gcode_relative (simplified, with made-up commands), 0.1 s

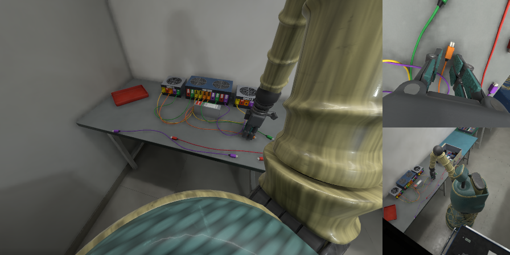R 377 -500 24, 0 1 -100, -63 77 1, 29. Base. Head -27 46. Camera 122 -37 527, 62 -31 -72, -45 -89 0

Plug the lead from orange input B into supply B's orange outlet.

G91 G1 X0.1 Y-0.3 Z-0.5 A0.0 B0.0 C0.0 S0.0
